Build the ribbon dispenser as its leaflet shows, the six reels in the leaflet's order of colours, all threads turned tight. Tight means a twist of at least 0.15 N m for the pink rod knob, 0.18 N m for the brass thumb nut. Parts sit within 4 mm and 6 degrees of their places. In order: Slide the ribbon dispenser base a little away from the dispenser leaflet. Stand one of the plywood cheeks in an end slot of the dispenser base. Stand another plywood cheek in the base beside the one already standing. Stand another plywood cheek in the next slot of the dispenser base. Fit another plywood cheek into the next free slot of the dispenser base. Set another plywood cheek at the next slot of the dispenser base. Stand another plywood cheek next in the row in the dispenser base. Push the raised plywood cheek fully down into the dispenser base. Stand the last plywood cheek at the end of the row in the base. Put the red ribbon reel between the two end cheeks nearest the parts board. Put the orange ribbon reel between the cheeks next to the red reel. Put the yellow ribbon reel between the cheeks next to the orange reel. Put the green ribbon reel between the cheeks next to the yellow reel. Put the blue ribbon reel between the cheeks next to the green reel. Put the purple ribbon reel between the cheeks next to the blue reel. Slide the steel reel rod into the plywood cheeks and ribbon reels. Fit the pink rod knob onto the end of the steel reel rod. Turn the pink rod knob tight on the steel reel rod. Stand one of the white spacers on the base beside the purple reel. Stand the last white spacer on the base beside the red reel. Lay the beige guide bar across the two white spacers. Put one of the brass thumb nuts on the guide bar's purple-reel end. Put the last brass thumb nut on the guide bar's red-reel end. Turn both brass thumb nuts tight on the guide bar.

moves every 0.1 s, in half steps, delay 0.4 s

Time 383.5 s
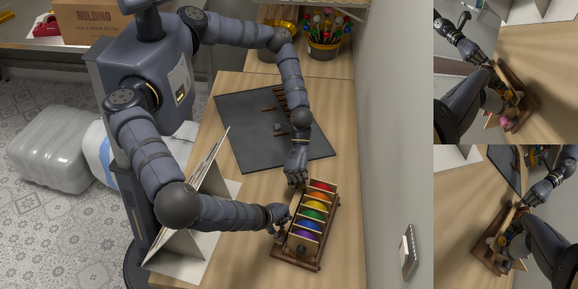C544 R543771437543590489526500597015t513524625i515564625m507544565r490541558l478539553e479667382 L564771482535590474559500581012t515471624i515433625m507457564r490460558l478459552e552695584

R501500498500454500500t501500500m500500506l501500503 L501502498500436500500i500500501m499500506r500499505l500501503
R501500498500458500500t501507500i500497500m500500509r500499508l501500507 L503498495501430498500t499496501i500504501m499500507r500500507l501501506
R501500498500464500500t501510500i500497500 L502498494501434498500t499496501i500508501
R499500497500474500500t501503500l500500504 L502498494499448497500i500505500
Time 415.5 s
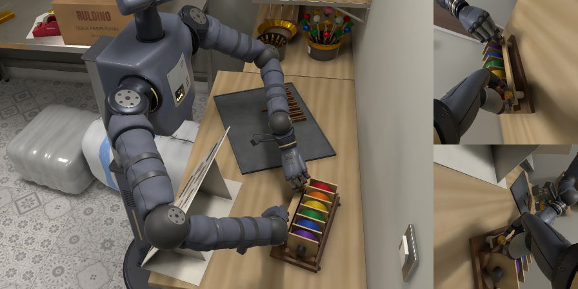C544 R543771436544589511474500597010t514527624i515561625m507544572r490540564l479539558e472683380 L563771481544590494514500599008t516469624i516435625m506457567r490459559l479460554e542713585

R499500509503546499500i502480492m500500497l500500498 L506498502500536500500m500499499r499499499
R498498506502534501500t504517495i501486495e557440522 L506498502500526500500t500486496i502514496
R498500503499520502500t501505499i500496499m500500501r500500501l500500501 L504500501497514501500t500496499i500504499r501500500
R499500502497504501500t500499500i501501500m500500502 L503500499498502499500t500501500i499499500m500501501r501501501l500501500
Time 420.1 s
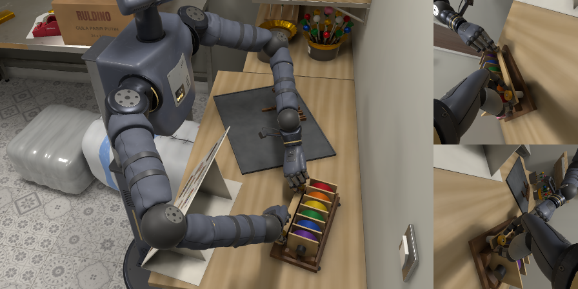C544 R543771436544589508482500598018t515523624i516569625m506543568r490541560l478540554e471682379 L563771482542590489527500596018t515476624i515430625m507456569r491460562l479461556e549700585

R499500504499516502500i500496500 L499502504500520500500
R499500504500530500500t500510498i501495499m500500499r500500499l500500499 L498500506500542500500t500498499i500505499m499500499l500500499
R498500503500546500500t501519495i502487495m500500497r500500497l500500497 L499500504500554500500t501489496i502515497m500500497r500500498l500500498
R498500503500556500500t502525492i503481492l501500497e485474490 L501500503499558502500t502482493i503523494r500500497l501500497
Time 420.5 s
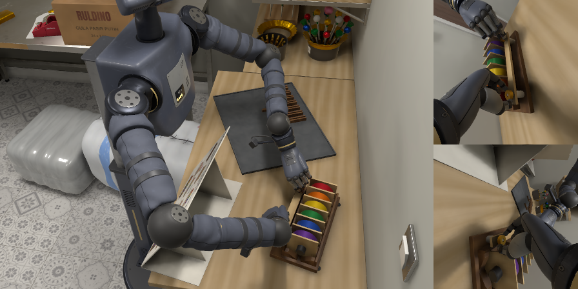C544 R543771435542589516465500594013t515526625i515565625m506543574r490541566l479539560e474683381 L564771481544590500500500600012t515471624i515432625m507456575r490460566l479461560e543712584

R499500504501558498500m500500497r500500497 L502500504499550502500t502480493i503523493m500500497
R500498507501556498500t505522493i503481493m500500497r500500497l501501498 L501498506500538500500t502479492i503521493m500500497r500500497l501499497
R499498509501548498500m500500497l501500498 L502498504500528500500m500500497r500500497
R501498506500536500500t504517495i502486495e561434525 L502498504500520500500t501484495i503516495r500500498l500500499e508480491
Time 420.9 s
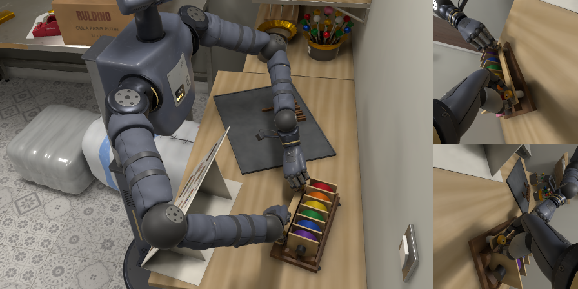C544 R543771436544590504490500600010t514528624i515562624m506543572r490541564l478539558e471682380 L564771481542590487531499595008t515468624i515434625m506456573r490460565l479461559e547703585

R499498502t502506499i501496499m500500501r500500501l500500501 L501498503t500495499i501506499m500500501r500500501l500501501e505490493
Rt500500499i500502500m500500502 Lt499501500i500499500m500500502r500500502e503492495
R497498501500488500500t500498500i500503500 L498500499502494501500t500503500i500499500
R497500501500474500500t500497500i500503500l500500501 L497500498502486501500t500504500i500498499
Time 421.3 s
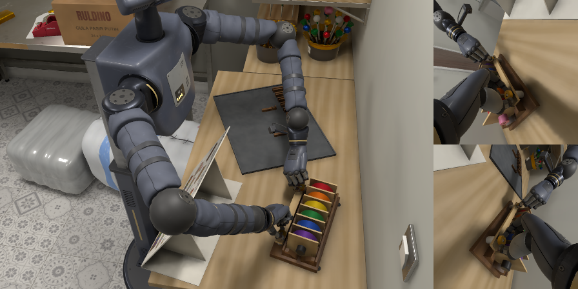C544 R543771436543589488527499596009t513528624i516561624m506544569r490541561l479540555e477670381 L564771482537590476554500584007t516468623i515435625m507456569r490460562l479460556e554688581

R499500497500460500500 L495500497500478500500t500504500i500498500
R500500493500450500500 L495500497499470502500i500498500
R498500492500444500500t500500499 L497500498500458500500t500503500i500499500m500500501r500500501l500500501
R499500494500442500500t502505500i499500501m500500504r500500504l500499503 L499500497500446500500t499498501i500503500m499500504r500500503l500500503
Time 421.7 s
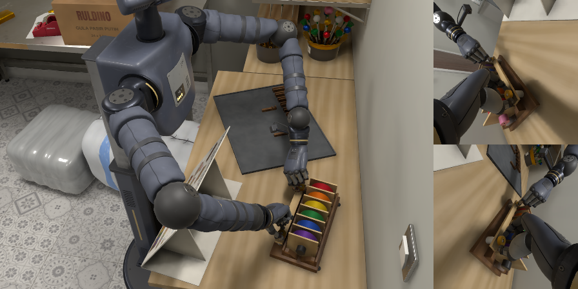C544 R543771436543589488526500596013t513526624i516564624m507544570r490541562l479540556e479668382 L564771482537590477554500584011t516470624i515432626m507456571r490460563l479461557e555686580

R501500498500448500500i499503501 L504500498498442499500t499497501i500505500
R503500499500458500500e530508513 L502498497499446497500
R501500498500476500500t501501500i500498500 L502498497499466497500i500501500
Rt501508498i501490498m500500499r500500499l500501499 Lt500495498i500506498m500500499r500500499l500500499
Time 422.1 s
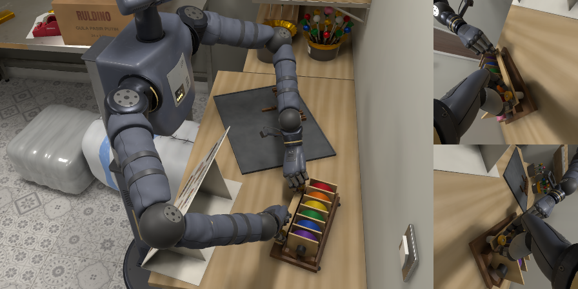C544 R543771435545589504489500599015t513525624i516566625m507544570r490541562l479540557e470680379 L563771481541590487531499595015t516473624i515430625m507456571r490460564l479461557e552695583

R501500503499514502500t502515495i503482495m500500497r500500497l501500497 L502500504500518500500t501489496i502513496m500500497r500500497l500500497
R499500504499530502500t502521493i503479493l501500497 L498500506500542500500t500491497i501511497l501500497
R498498506500544500500t502521493i503481493m500500497r500500497l501501497 L498500506500554500500t501491497i502511497m500500497r500500497
R498500506501554498500t503521493i503481493m500500497r500500497l501500497 L498500506500558500500t500489497i502513496m500500497r500500497l501499497
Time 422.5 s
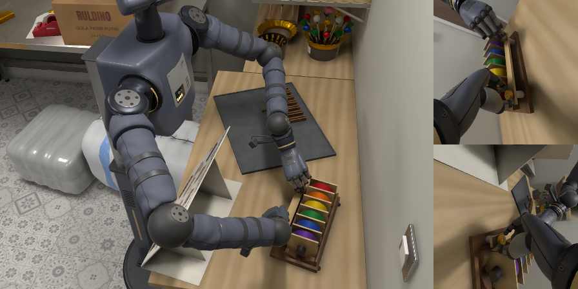C544 R543771435542589516465500594013t515527624i515567625m507543574r490541566l479539560e474683381 L564771481544590500500500600011t515470625i515432626m506456575r490460566l479461560e544710584

R498500506501560498500t503522493m500500497l500500498e502460494 L501500506500550500500t500487496i502515496m500500497
R500500507500558500500m500500497r500500497l500500498 L504498505499540502500m500500497r500500497e533422469
R500500510502548501500m500500497l500500498 L505498503501530503500t501486496m500500497r500500497l500500498
R500498507503536499500t505522493m500500497r499500497l500501498 L505498503500520500500t501485496i502515496m500500497l500500498
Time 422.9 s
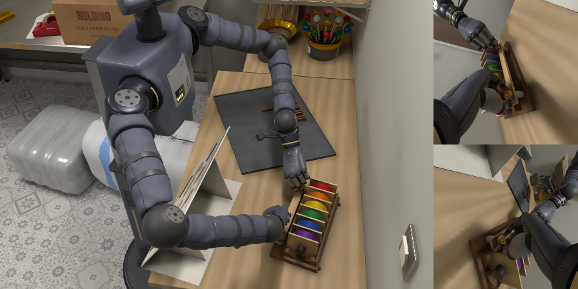C544 R543771436544590504488501599009t514529624i516562625m507544571r490541563l479540556e471682380 L563771481542590487529500596008t516469624i516434625m506456571r490460563l479461557e548702585

R499498502500522500500e533464515 L502498501500512500500t501483494i503518494m500500497r500499497l500499498
Rt506523492m500500497r500501498l500501498 L502498501500504500500t500481494i503520493m500500497l500499498
Lt500481493i503522492
Rt506520494i501485495m500501498r500501498l500501499 Lm500499498r500499499l500499499
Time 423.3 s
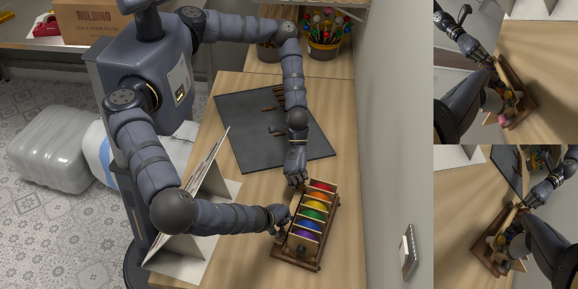C544 R543771436543589488527500596009t513528624i517561624m507544567r491540559l479539554e477670381 L564771482537590477554500584007t516468624i516435625m506456567r490460559l479460554e555686580

Rt505516495i501487495 L501500498t499485495i502518494
R497508501t501501500i500499500r499500500 Lt500494498i501507498m500499500
R497508501500496500500t499494501i500504501m500499501r500500501l500499501 L504498498500498500500t500501500i501499500m500501501r500501500l500501501
R497508501502486501500t499492501i500506501 L504500498500494500500t500502500i501498500m500501501
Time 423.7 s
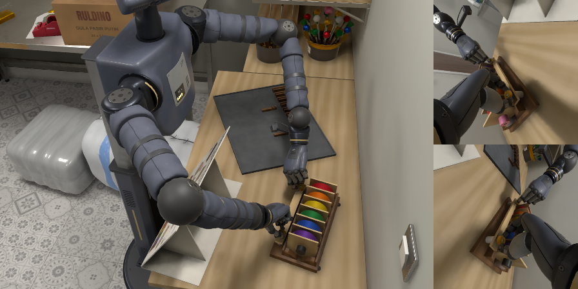C544 R543770436543589485533500594002t513535622i517560624m507544564r490541557l479541552e481666383 L564771482536590475557500582006t517467624i515435625m506456564r490459557l479459551e555686580

R498508499501474503500t500491501i501508501 L501500498500490500500t500503500i501497500
R500506493499462502500t501492501 L498500496500484500500t500504500i500497500
R501506488497452501500 L498500496500476500500t500503500
R500506486498444499500t501492501e469560496 L496502495499466502500t500504500i500499500m500500502r500500502l501500501
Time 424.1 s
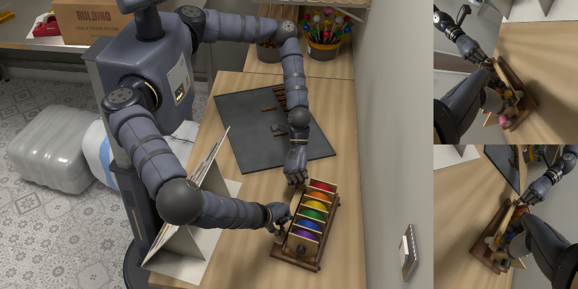C544 R543770436543589486531500595003t512533623i516559624m507544564r490541557l478541552e481666383 L564771482536590476556500583009t517468624i516433625m506456564r490459557l478459551e555686579

R501506488500440500500t503495503i498502501m499500508r500499507l501499506 L498502496500456500500t498500501i499502500m500500510r500500509l501501508
R503504495502446501500t503497502i498500501m499500510r500499509l501499507 L502500497500450500500t498497501i499510500
R504500498500456500500t502499501i498499501 L504498498500450500500i499505500l500501506
R501498498500474500500i500496500l500500503 L501498498498466499500t500495500
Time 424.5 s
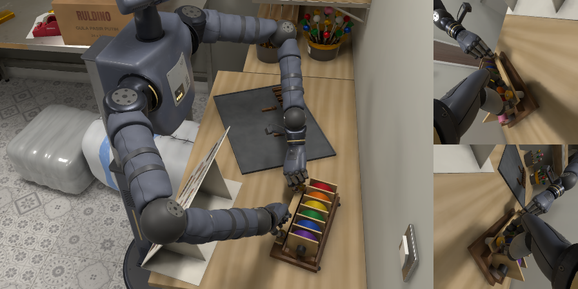C544 R543770436545589498502501600009t512531622i517566624m507543564r490541557l478540552e472677379 L564771482539590481544500590014t517472624i516429625m506456564r490459557l478460552e555687580

Rt500499500i500495500 L500500500499488497500t501496498i501505498
R500500500500512500500t500507499i500496499 L499500502501514498500t501488496i502514496m500500497r500500498l500500498
R499500502500528500500t500515497i501490497m500500498r500500497l500500498 L501500503500536500500t502481493i503522493r500500497l501500497e529446500
R498500503500542500500t501518496i502487496m500500497l501500497e479482488 L499500504500548500500t502480493i504522492m500500497
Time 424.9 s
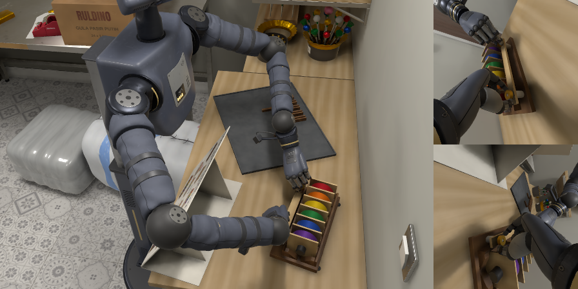C544 R543771436542589514466501594015t515524625i515566626m506543573r490540566l479539559e473684381 L564771481543590495511500599010t515470625i515433626m506456574r491460566l479461560e547705584

R498500506500554500500t502514497i502489497r500500497 L498500506500550500500t502479493i504522492m500500497r500500497l501499497
R498498506500558500500i502489497m500500497r500500497l501501497 L499500504500544500500m500500497r499500497
R500500507500556500500m500500497r500500497 L499498504499534502500m500500497l500500498e530418463
R500500507501548498500t503515496i501488496m500500497r500500497l501500498 L501498506502522501500m500500497r500500497l500500498
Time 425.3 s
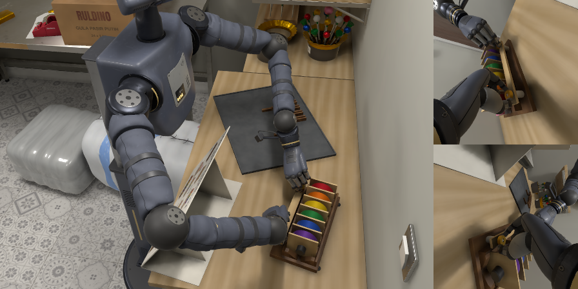C544 R543771436544589510478500598011t515527624i515563625m506543573r490540565l478539559e472684380 L564771481542590489525500597008t515468624i515435625m506456571r491460563l479461558e548702584

R498496506503538499500i501488496l500500498e563430524 L502500504502516501500t503481493i503519493
R498498503500524500500t502507498i501495498m500500499r500500499l500500499 L501498503500510500500t501492498i501509498m500500499r500500499
R499500502t501500500i500501500m500500502r500500501l500500501 Lt499501500i499500500m500500502r500500502l500500501
R499498502500492500500t500498500i500502500m500500502 L499500502500496500500t499503500i500499500r500500502
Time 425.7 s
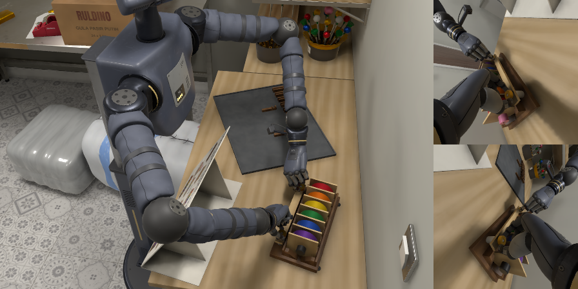C544 R543771436544590492518500598010t514527625i516562625m506544569r490540561l479540555e472676379 L564771481538590477552500586007t515468624i516435625m506456568r490460560l479460555e556684578

R498498499500478500500t500497500i500503500 L497500501500490500500t499504500i500498499e505484489
R498500496500466500500t500497499i500504500e445558477 L496500499500486500500t500505500i501498499e501498498
R499502494499458502500t501498500i500505501m500500502r500500502l500500502 L495500497501482503500
R501500496500454500500t501499500i499505501 L497500498499476502500t500504500i500499500m500500501r500500501l501500501
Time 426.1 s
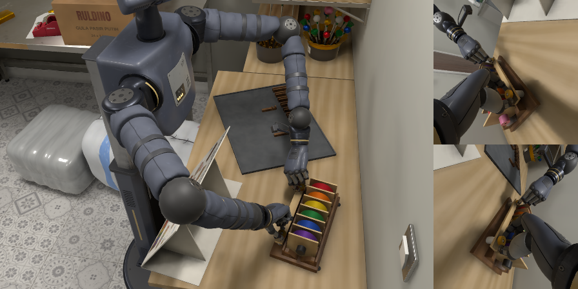C544 R543771436543589486532500595013t513526625i516563625m506543569r491540561l479540555e482665383 L564771482536590475556500583009t515468624i515432626m506456567r490460560l479460554e557682577

R501498496500448500500i499503500m500500502r500500503 L498500499500464500500m500500503r500500502l501501502
R499498497500444500500t501507500i499495500m500500503r500500503l500500503 L501500498501454498500t500496501i499503501m500500506r500500505l500501505
R499500497500450500500 L502498497499448497500t501496501i500509501
R499502497500462500500t501506500i500495500 L503498495499454497500t500496500
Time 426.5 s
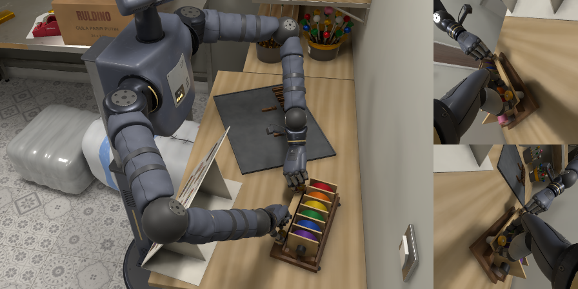C544 R543771436544590497506500600018t513522624i516567625m506543571r491540562l479540556e472676379 L563771481538590480547500588015t515473624i516430625m506456568r490460561l479460555e557683578

Rt501502499 L502498497498474499500i500502499
R501500503500500500500t501508498i501493498m500500499r499500499l500500499 L502500501500498500500t501493498i501507497m500500499r500500499l500500499
R502500504499518502500t502516495i503485495m500500497r500500497l500500497 L501500506500524500500t501484495i502514495m500500497r500500497l501500497
R499500504499534502500t503523493i504479492l501500497e486486493 L501500506500542500500t502477492i503522492e532436495
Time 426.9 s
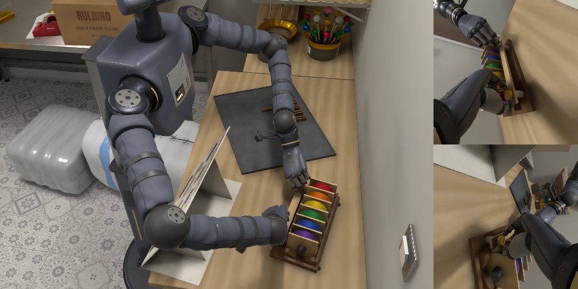C544 R543771435543589513470500595012t514527625i515565626m506543574r491540566l479539559e472683380 L563771481543590493515500599012t515471625i515433626m506456574r491460565l479461560e549702584

R498500506500548500500m500500497r500500497 L499500504500550500500t501479493m500500497r500500497l501499497
R498500506501556498500t503523493m500500497r500500497l501501498 L501500503500550500500i504522492m500500497r500500497l501499497
R499502504501554498500m500500497l500500498e503462495 L501498503500540500500m500500497
R501502506500550500500t506523492m500500497r500500497l500500498 L503498502500528500500m500500497r499500497l500500498e527420458
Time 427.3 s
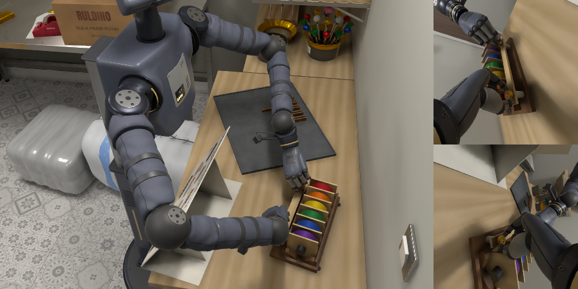C544 R543771436543590511473500596009t515528624i516562625m506543572r490540564l478540558e472684381 L564771481543590492519500598009t516469624i515434625m507456573r491460564l479461558e548704584

R500500507502542501500m500500497r500500497l500500498 L505500503500518500500i502520493m500500497r499500497l500500498
R501500506503536499500t508523492i501482493m500500497l500501498e556440524 L505498503500514500500e505480489
R500504500500524500500t506518494i502482493m500500497r500501498l500501498 L503498502500510500500m500500497r500499498l500499498e501496498
Le500500500
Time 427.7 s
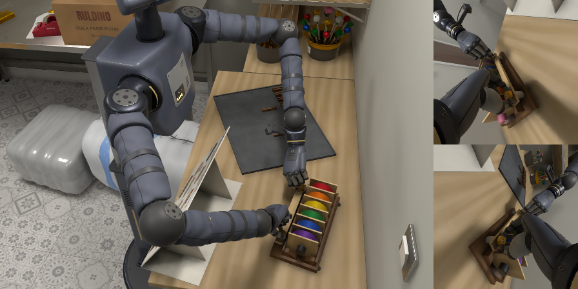C544 R543771436545589495511500599008t511529624i518561625m506543569r490540561l479540555e470678379 L563771482538590479549499587007t515469624i517436625m507456569r491460561l480460555e556685579

Rt505518494i502483494m500501498r499501499l500501498 Lm500500497r500499498
Rt504517494i499485494r499501499 Li503522492m500499498r500499499l500499499
Rt503514495i499487495
Rt502506498i501495498l500500501
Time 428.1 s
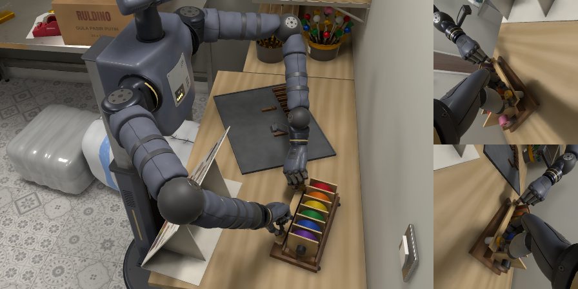C544 R543770436543589485533499594002t512534623i518557624m506544565r491540558l479541553e481665383 L564771482536590475557500582007t516468624i516435625m507456566r490459558l479460553e558679575

Rt500499500i502501500m500499501r501499501l500499501 Lm500500499r500499499
Rt500497500i502503500
Rt500496500i501504500
Rt500495501i502505501
